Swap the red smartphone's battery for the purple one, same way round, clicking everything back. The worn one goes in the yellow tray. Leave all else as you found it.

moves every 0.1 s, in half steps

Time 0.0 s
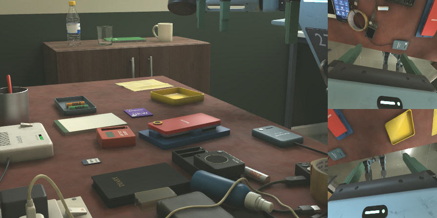C515 R531524536500600500461500592110e515504604 L563523434499600500462500592110e616503389

R500500500500500500474 L500500500500500500460
R490506495e500496502 L486506507500498500460e492492504
R475516489500498500500e502490504 L465518520500498500460e477482509
R457524480500496500500e502486504 L442528533500496500460e461472516
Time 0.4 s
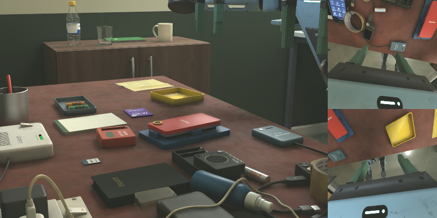C515 R528526535500600500460500592084e516503604 L558526437500600500461500592071e613501389

R445532475500494500500e500482502 L426536540500494500460e448466527
R441536473500494500500e500478500 L420540544500494500465e442464533
R441536473498494500500e500478494 L418540544500494500500e432486540
R441536473498494502500e497488488 L418540544500494502500e431506546
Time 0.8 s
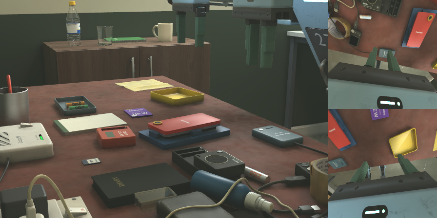C515 R515534528500600500456500590084e515499604 L540534446500600500456500590029e600495397

R441540471500494502500e495504480 L417546546500494502500e429518550
R443540471500494502500 L417544546500494502500e433518554
R443540473500494500500 L419546546500494500500e437516559
R443540473498494500500 L420546544500494502500
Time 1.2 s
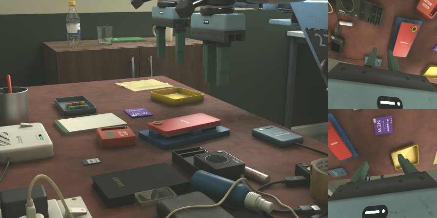C515 R502543522501600500452500588084e514501598 L522544456501600500452500588029e585499409

R443542473498494502500 L420548544500494502500
R447546473500494502500 L422552544500494500500
R449548475500494502500 L424552544500492502500
R453548477500494500500 L428552540500494502500
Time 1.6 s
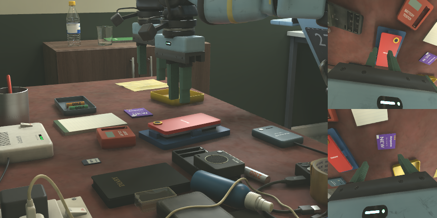C515 R491553516500600500448500585084e513505591 L505555465501600500447500585029e573504425

R461546482500494500500 L438554535500494502500
R473540487500496502500 L457548526
R486532491 L473540515500498500500
R496518496498498502500 L488524507500498500500
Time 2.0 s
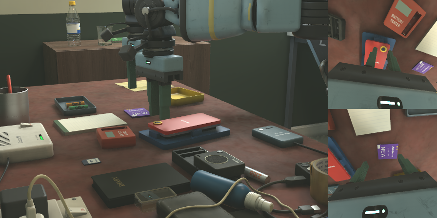C515 R486561514500600500446500584084e513509586 L496565469501600500445501584029e567509438

L496510504
R500500500500500500500
hold
hold
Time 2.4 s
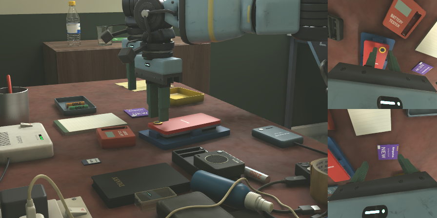C515 R486561514500600500445500584084e513510586 L496565470500600500445500584029e566509439

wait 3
L498508498
L496514498
L498514498
hold
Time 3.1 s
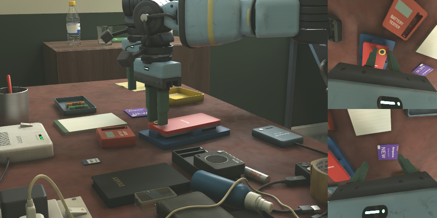C515 R486561514500600500445500584084e513510586 L495567469500600500445500583029e566510440

hold
L500502500500500502484
hold
hold
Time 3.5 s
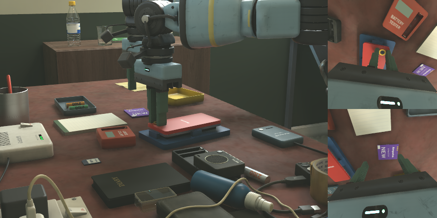C515 R486561514500600500445500584084e513510586 L496567469499600500445500584019e567511439

L500500500
R500500498 L500498500
R509496486 L500488500
R518492471 L504476498
R526490457 L521474485
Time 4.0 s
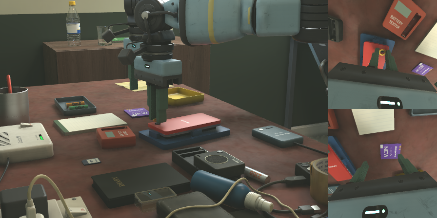C515 R487560511500600500445500584084e513509584 L496565469499600500445500583019e567510438

R531494448 L540480468
R533496444 L557486451
R535496444 L571490442502500498500
R535498446 L577496440e555500413
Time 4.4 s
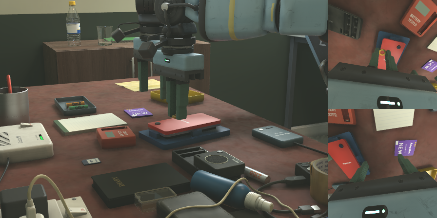C515 R495559499500600500445500584084e514509574 L508561460499600500445500583019e575509421

R533500446 L579502438e565498415
R533500446 L579504438
R535502444 L579506438
R533504444 L579512440
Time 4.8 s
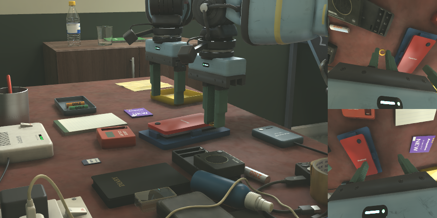C515 R503559487500600500445500584084e516509563 L525562446499600500445499583019e590510404

R533506446 L577518440
R531510452 L569522446
R526514459 L559528455e562506463
R518516471 L540530468e543504476
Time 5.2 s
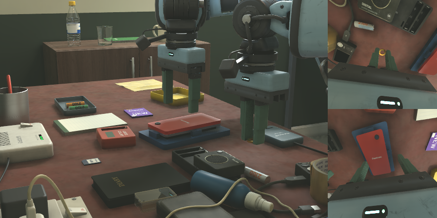C515 R509561476500600500445500584084e519510553 L541567435500600500445499583019e606512393

R509516484 L521526483
R502512494 L508516494
R502504498
hold
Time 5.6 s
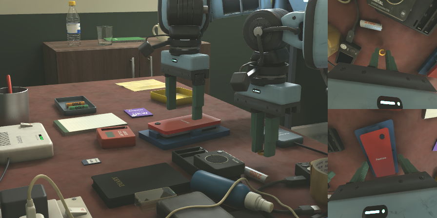C515 R511564474500600500445500584084e520511551 L543571432500600500445500583019e609513392

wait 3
L500500500
hold
hold
R500518496500498500500 L500516500
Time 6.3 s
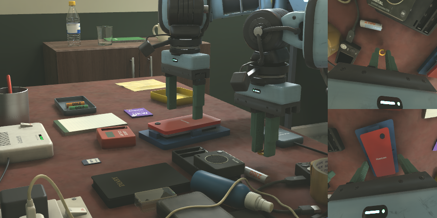C515 R511564474500600500445500584084e520511551 L543571432500600500445500583019e609513392

R502532494 L502532500
R502528496500498500500 L500528500
R500514498 L500514500498500500500
R500506500
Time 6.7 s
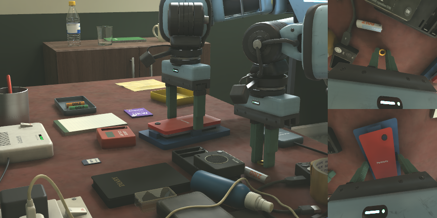C515 R511569473500600500444500583084e521514550 L543576432500600499445500583019e609515392

hold
hold
R500500500500500500481 L500502500500500500514
L500500500500500500508
hold
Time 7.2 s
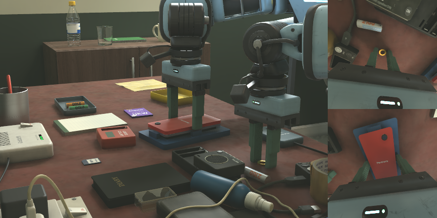C515 R511569473500600500444500583072e521514550 L544576432500600499445500583027e609515392

hold
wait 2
R500494500 L500494500
R500482500 L500482500
R497470512 L500478500
